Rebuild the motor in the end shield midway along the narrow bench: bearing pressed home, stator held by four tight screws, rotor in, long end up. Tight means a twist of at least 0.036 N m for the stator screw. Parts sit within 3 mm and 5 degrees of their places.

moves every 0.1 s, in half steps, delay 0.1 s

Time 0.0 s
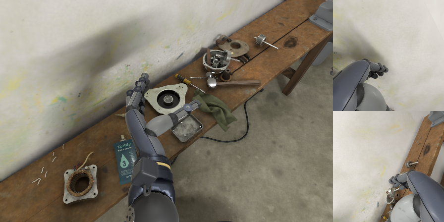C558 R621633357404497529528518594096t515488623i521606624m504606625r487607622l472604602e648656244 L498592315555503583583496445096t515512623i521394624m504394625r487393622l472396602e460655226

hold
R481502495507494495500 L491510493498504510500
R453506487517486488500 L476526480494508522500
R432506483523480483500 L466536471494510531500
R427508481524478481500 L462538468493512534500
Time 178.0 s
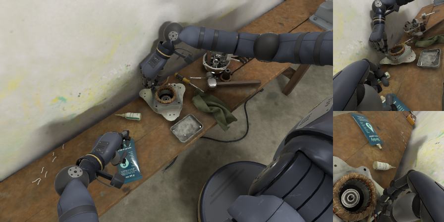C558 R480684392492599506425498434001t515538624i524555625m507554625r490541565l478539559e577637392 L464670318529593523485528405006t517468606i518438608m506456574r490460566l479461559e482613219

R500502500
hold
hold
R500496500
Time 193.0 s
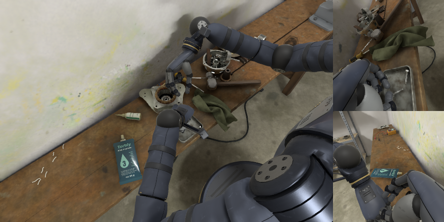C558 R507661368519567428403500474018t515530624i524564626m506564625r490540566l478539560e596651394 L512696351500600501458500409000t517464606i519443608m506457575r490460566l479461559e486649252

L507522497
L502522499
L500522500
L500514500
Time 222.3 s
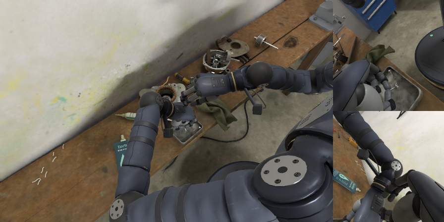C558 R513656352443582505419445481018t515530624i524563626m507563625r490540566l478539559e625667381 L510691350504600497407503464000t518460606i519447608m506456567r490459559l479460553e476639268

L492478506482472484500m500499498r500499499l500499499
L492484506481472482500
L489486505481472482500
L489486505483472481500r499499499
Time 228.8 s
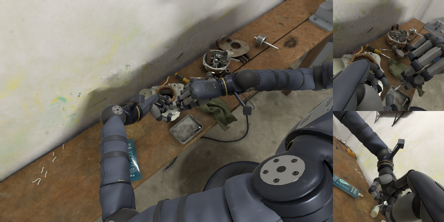C558 R507665355437577493424437484004t516536625i524555625m507555626r490540564l479539558e629666385 L498672353580559488493489401007t518469606i518437608m507456574r490460566l479460559e475635258

R462500523497518468500 L455490461514500522500e493470453
R454508524498518466500 L451494447518502527500e495464437
R452510525498518466500 L451494442521502528500
R453510527497518467500 L452494444521502528500
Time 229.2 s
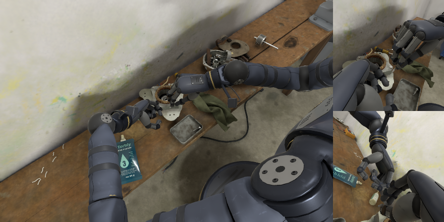C558 R499667361457590498410457495004t516536625i524555625m507555626r490540564l479539558e612665383 L487671343568573496493501400007t518469606i518437608m507456574r490460566l479460559e474629246

R451510528497518468500 L452494444519502529500
R450512526499518468500m499499499 L452496444519500529500
R450510526498518466500 L451496442519500529500
R454516524497518468500 L451496442519502529500
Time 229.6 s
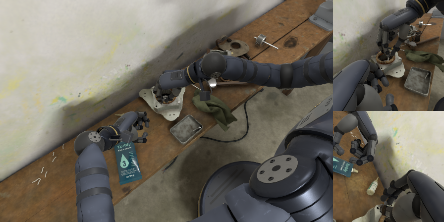C558 R489670367480598501402480509004t516536625i524555625m506555625r490540564l479539558e594659382 L476671331550586508491514401007t518469606i518437608m507456574r490460566l479460559e476621232

R459526522499516472500t500502500i500498500m500499500e436460499 L452496444519502529500
R472536516500512480500t499502499e459464511 L456496447518502527500
R486538508501506491500e488482512 L459496450517502525500
R498532501m500498499e504500505 L469498463512500519500
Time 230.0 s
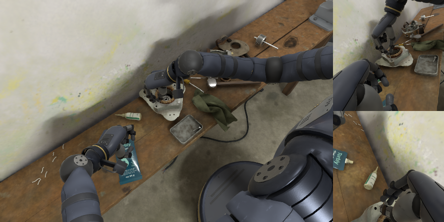C558 R483677370496600501402495517003t515536624i524553625m506555626r490540564l479539558e585652383 L466670320532593520486525404007t518469606i518437608m507456574r490460566l479460559e479610221

L484500483507500510500
Rt500501500 L497500497
R501500502
hold
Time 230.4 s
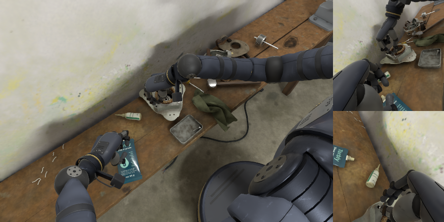C558 R483679370495600501402495517003t515536624i524553625m506555625r490540564l479539558e585652383 L463670318528593522485527405007t518469606i518437608m507456574r490460566l479460559e480607220

R500500500
hold
L502500499
hold
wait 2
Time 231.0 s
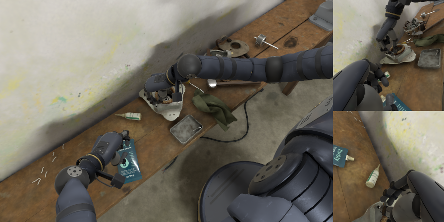C558 R483679370495600501402495517003t515536624i524553625m506555625r490540564l479539558e585652383 L464670318528593522485527405007t518469606i518437608m507456574r490460566l479460559e480607220

R501500502493500503500
R502500504485500504500
R502500504488500503500
hold
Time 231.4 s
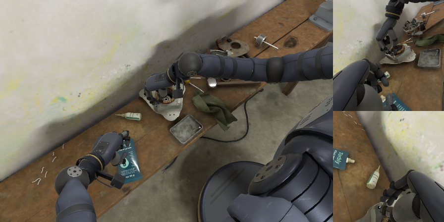C558 R483679370493600494402494518003t515536624i524553625m506555625r490540564l479539558e587653383 L464670318528593522485527405007t518469606i518437608m507456574r490460566l479460559e480607220

hold
R500506500
R500510500
R502514499
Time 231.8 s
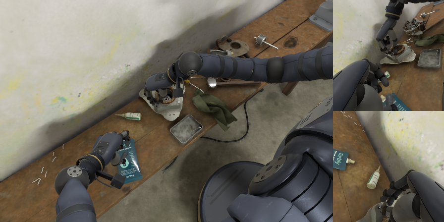C558 R483680370493600494402494518003t515536624i524553625m506555625r490540564l479539558e587654383 L464670318528593522485527405007t518469606i518437608m507456574r490460566l479460559e480607220

R502516499
R500518500
R500518500
hold
